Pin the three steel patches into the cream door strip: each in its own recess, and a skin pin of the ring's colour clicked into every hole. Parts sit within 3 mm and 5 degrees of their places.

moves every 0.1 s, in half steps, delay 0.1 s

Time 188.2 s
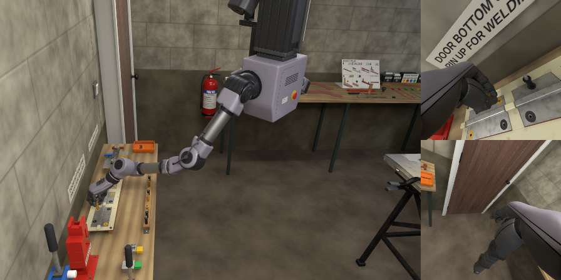C528 R550669758500600500422500563096t515488623i526605624m505606625r484606622l460602603e645650724 L383745552490599490596512527000t515461623i521451624m505443626r488457556l472460551e489680548

L503512499t502479491i500505498m500516491
L503512499t502476489i500507497m500518489
Lt503473487i499508496m500519488
Lt503470485i499510495m500521487
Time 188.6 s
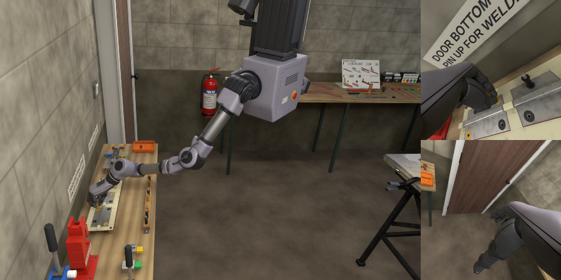C528 R550669758500600500422500563096t515488623i526605624m505606625r484606622l460602603e645650724 L383747552490599490596512526000t516461623i521451624m505443625r488457556l472460551e489680549

hold
L503504499i499509496
L503506499
L506512499
L507518497
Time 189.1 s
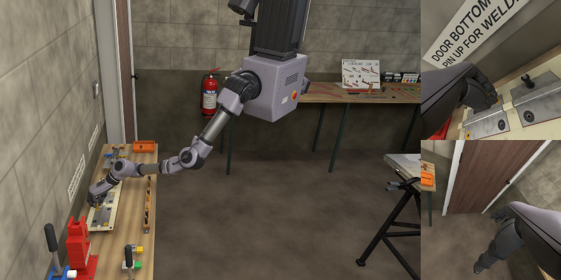C528 R550669758500600500422500563096t515488623i526605624m505606625r484606622l460602603e645650724 L383747552490599490596512526000t515461623i521451624m505443625r488457556l472460551e489680549

L509522497
L511524498
L512524496
L512524496499498497500
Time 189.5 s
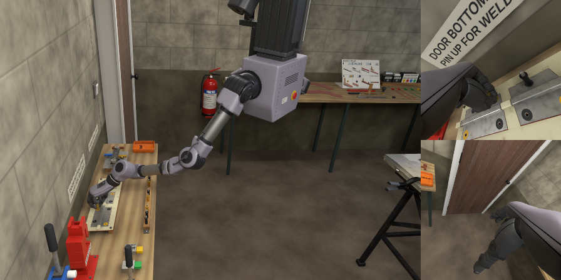C528 R550669758500600500422500563096t515488623i526605624m505606625r484606622l460602603e645650724 L383749552489599490596513526000t515460623i521451624m505443625r488457556l472460551e489680550

Lt504470485i499513494m500518491
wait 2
L510518495
L508512495
L505508496
